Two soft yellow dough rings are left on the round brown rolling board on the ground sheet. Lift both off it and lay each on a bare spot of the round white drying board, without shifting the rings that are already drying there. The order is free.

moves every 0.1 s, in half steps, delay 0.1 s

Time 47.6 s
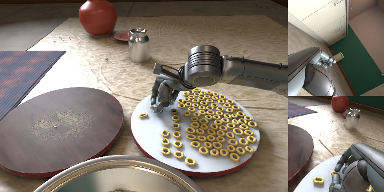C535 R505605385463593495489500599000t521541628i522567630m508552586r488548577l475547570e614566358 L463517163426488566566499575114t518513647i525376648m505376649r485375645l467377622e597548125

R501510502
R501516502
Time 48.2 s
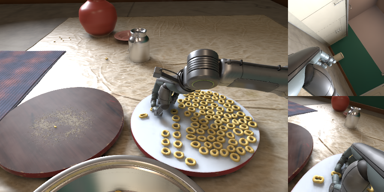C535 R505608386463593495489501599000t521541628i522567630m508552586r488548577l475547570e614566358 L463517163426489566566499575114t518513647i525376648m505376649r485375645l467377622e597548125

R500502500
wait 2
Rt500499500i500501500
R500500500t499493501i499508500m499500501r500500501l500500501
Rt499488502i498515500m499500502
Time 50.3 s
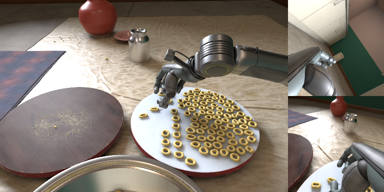C535 R510593386451587495488499599024t520527628i520585630m507552588r488548578l474547571e628562365 L463517163426488566566499575114t518513647i525376648m505376649r485375645l467377622e597548125

R592440510495500537500
R590452510496500534500
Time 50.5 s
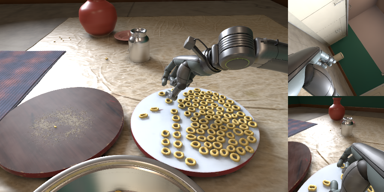C535 R517587387441581494488499599024t520527628i520585630m507552588r488548578l474547571e640558368 L463517163426488566566499575114t518513647i525376648m505376649r485375645l467377622e597548125

R575464509496500527500
R558476507497498520500
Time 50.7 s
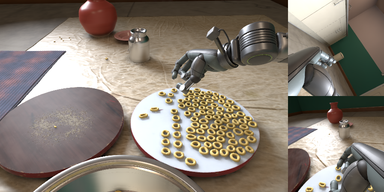C535 R524583388434575493488499599024t520527628i520585630m507552588r488548578l474547571e650553370 L463517163426488566566499575114t518513647i525376648m505376649r485375645l467377622e597548125

R536486503498498513500
hold
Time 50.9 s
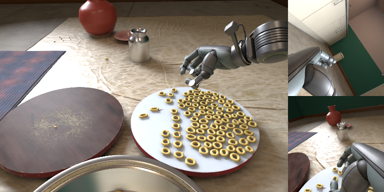C535 R529580389430571492488499599024t520527628i520585630m507552588r488548578l474547571e656549371 L463517163426488566566499575114t518513647i525376648m505376649r485375645l467377622e597548125

hold
hold
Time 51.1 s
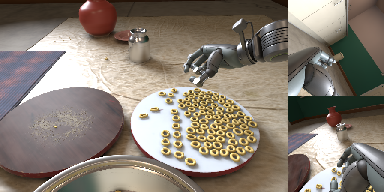C535 R530580389429570492488499599024t520527628i520585630m507552588r488548578l474547571e657549371 L463517163426488566566499575114t518513647i525376648m505376649r485375645l467377622e597548125

hold
hold
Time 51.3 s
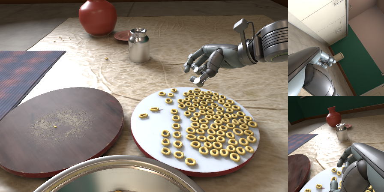C535 R530580389429570492488499599024t520527628i520585630m507552588r488548578l474547571e657548371 L463517163426488566566499575114t518513647i525376648m505376649r485375645l467377622e597548125

hold
hold
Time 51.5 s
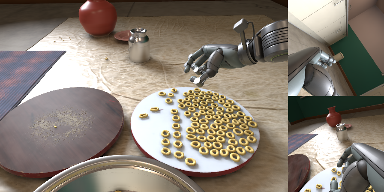C535 R530580389429570492488499599024t520527628i520585630m507552588r488548578l474547571e657548371 L463516163426488566566499575114t518513647i525376648m505376649r485375645l467377622e597548125

hold
hold
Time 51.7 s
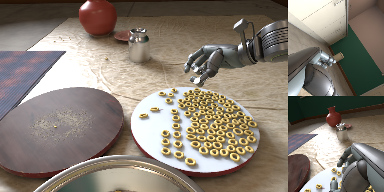C535 R530580389429570492488499599024t520527628i520585630m507552588r488548578l474547571e657548371 L463516163426488566566499575114t518513647i525376648m505376649r485375645l467377622e597548125

hold
hold
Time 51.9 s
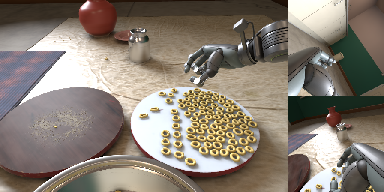C535 R530580389429570492488499599024t520527628i520585630m507552588r488548578l474547571e657548371 L463516163426488566566499575114t518513647i525376648m505376649r485375645l467377622e597548125

done
